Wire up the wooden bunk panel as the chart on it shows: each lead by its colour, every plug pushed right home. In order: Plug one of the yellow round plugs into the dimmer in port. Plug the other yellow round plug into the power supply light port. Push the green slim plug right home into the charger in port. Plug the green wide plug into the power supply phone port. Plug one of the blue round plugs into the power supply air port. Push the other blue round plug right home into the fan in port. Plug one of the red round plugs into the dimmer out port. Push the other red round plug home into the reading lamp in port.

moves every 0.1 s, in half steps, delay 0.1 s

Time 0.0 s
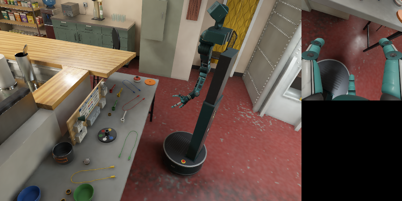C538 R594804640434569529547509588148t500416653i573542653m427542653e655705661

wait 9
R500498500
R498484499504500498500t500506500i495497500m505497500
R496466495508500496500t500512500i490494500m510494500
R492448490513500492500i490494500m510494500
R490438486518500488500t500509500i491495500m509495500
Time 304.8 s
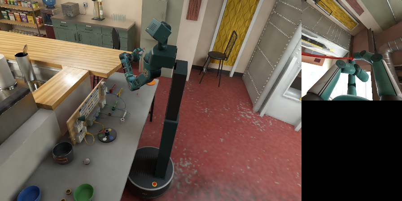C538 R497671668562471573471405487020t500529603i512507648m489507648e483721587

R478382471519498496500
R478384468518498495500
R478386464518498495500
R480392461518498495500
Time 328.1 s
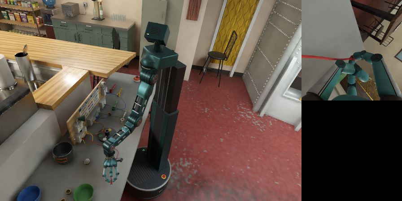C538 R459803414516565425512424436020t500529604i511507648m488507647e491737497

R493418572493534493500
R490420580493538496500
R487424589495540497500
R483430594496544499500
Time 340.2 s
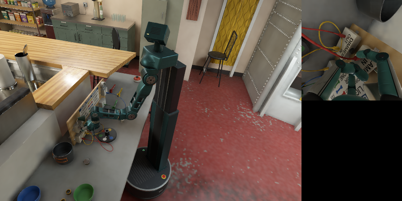C538 R393782507433573514429432515036t500529604i522512648m478513648e482738516

Rt500500501i501500503m500500503
Ri501501503m499501503
Rt500501502
Rt500501502
hold
R502498501
R504494501
R508488498
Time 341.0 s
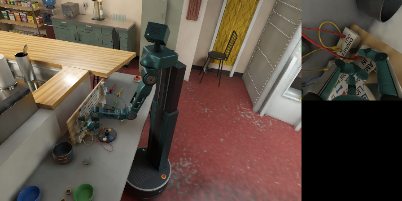C538 R393782507433573514429432515040t500530606i524514652m476514652e482738516

R518476495
R528466494
R536460493
R537460491
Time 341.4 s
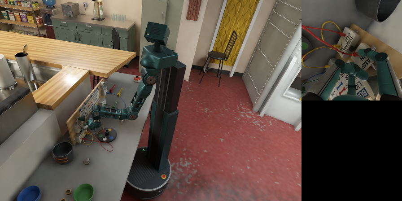C538 R396777506433573514428432515040t500530606i524514652m476514652e485739516

R528472494
R514486497
hold
hold
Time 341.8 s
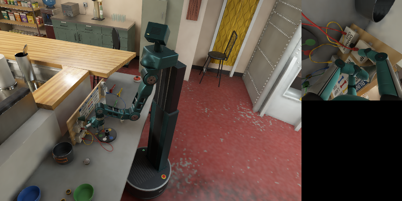C538 R402771505433573514429432515040t500530606i524514652m476514652e488740516

hold
R508494496497500515500
R520484492496500528500
R545466486499500531500
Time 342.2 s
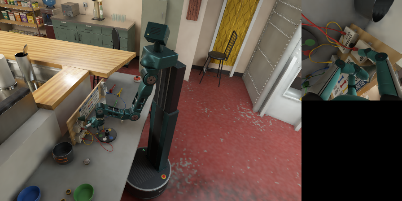C538 R402771505431571514431429515040t500530606i524514652m476514652e490740517

R564450483501500527500
R578442477502500526500
R581438475504502527500
R577440474505502525500
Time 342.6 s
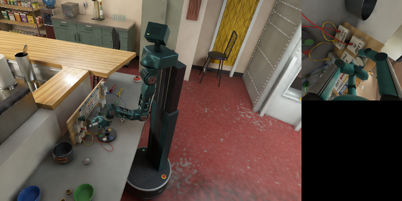C538 R414761501418555514447417515040t500530606i524514652m476514652e506743520

R566446476503502524500
R541460474502500518500
R518474473501500513500
R504488483
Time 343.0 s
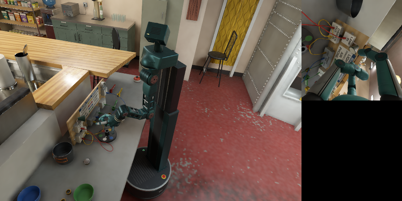C538 R427749496410541516461409513040t500530606i524514652m476514652e515743526

R500498493501500503500
R498500499
hold
hold
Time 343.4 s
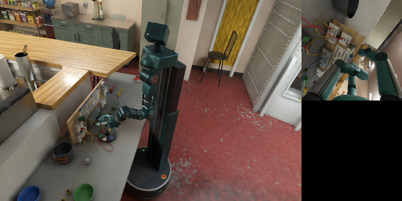C538 R428748494409538516464408513040t500530606i524514652m476514652e515743526

hold
hold
hold
hold
hold
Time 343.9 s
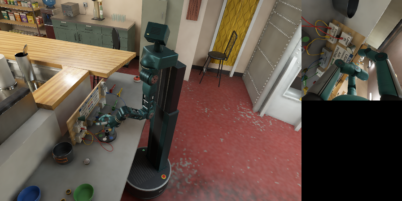C538 R428748494409538516464408513040t500530606i524514652m476514652e515743526

hold
hold
hold
hold
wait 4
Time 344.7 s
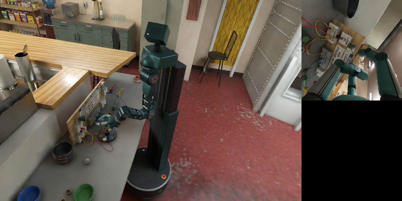C538 R428748494409538516464408513040t500530606i524514652m476514652e515743526

hold
hold
hold
hold
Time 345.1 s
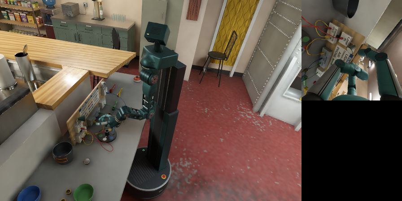C538 R428748494409538516464408513040t500530606i524514652m476514652e515743526

done
